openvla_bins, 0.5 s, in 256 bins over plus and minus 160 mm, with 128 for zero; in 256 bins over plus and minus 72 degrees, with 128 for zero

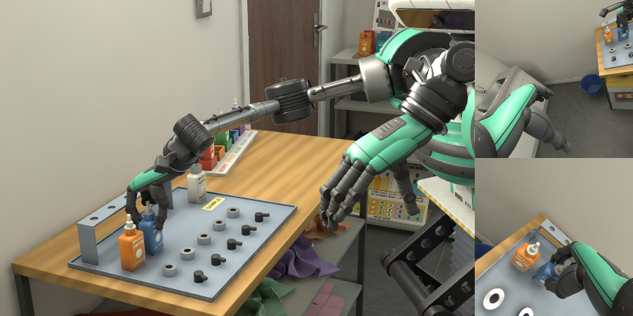R -179 133 1292, 3 94 35, -93 -10 35, 26, tips 15 26 124, 24 67 125, 6 67 125, -9 40 61, -21 40 55. L 177 71 841, 3 94 34, 99 -8 13, 96, tips 15 12 123, 21 -106 124, 4 -106 125, -13 -107 122, -28 -104 102. Base. Camera 636, -3 -94 -34

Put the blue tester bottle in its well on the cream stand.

137 65 156 128 128 128 30 128 128 128 128 128 128 128 128 128 127 128 126 128 129 126 128 128 128 128 128 128 255 128 128 128 128 128 128 128 128 128 128 128 128 128 128 128 128 128 128
